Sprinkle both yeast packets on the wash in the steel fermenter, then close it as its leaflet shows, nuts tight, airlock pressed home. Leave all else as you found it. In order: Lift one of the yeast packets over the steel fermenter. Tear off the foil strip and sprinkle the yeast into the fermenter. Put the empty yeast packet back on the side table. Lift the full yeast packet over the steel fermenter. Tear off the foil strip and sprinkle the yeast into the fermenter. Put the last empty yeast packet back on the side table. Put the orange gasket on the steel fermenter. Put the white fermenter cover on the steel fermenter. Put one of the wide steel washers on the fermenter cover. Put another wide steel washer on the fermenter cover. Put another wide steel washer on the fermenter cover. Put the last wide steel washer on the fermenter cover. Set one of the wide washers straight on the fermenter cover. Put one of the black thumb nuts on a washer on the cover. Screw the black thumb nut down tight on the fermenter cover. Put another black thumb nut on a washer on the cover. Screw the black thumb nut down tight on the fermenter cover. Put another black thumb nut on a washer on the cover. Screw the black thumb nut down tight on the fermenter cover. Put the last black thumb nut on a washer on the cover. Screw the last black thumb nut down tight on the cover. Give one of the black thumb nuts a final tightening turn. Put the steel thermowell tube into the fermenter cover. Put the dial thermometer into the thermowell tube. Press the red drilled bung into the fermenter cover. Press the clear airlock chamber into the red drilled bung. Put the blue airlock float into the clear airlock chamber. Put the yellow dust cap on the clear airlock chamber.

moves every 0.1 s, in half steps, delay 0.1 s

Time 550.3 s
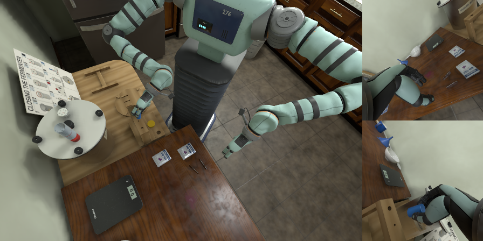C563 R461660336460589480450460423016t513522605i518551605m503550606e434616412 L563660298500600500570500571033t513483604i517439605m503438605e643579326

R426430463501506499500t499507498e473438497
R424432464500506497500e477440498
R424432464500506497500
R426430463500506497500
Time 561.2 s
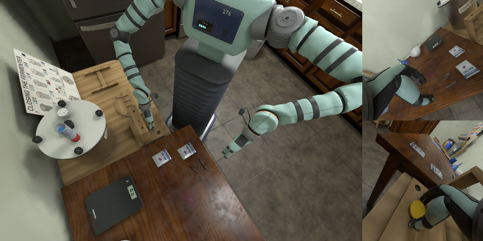C563 R473719352500600500528500404048t513508605i518570606m503567605e438633428 L563660299500600500570500571033t513483604i517439605m503438605e643579326

Rt500503500i500496500m500495500
Rt500504500i500495500m500495500
Rt500499500i500495500m500499500
Ri500494500
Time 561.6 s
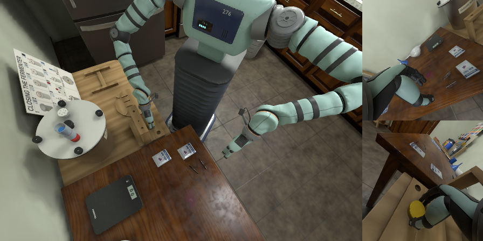C563 R473719352500600500528500404041t513510605i518565606m503563606e438633428 L563660298500600500570500571033t513483604i517439605m503438605e643579326

Rt500500499i500499500m500499500
Rt500508499i500497499m500497499
Rt501514499i500495499m500496499
Rt501516498i500491498m500495498
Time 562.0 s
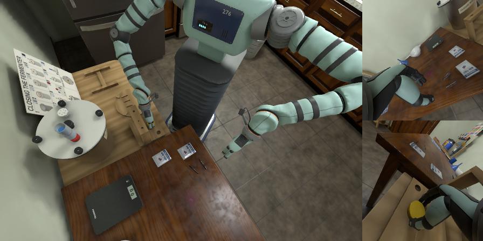C563 R473719352500600500528500404040t513510604i518563605m503562605e438633428 L563660298500600500570500571033t513483604i517439605m503438605e643579326

Rm500495499
R501490501t501515498i499490498m500494499
R504474504
R512458508t501513498i500490498m500494499e485484508
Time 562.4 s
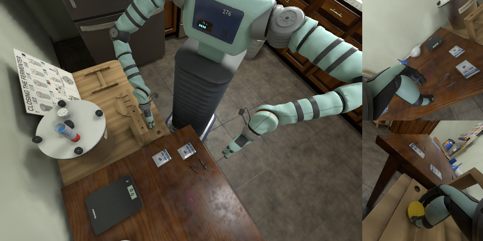C563 R474717352500600500528500404029t513517604i518559605m503559605e438632428 L563660299500600500570500571033t513483604i517439605m503438605e643579326

R523442513t500509498i500493499m500495499e481482512
R522424506t500506499i500495499m500495499e478474507
R510426495500502500500t499497502i500502502m500498501e479468497
R501460496t499497503i500502503m500498502
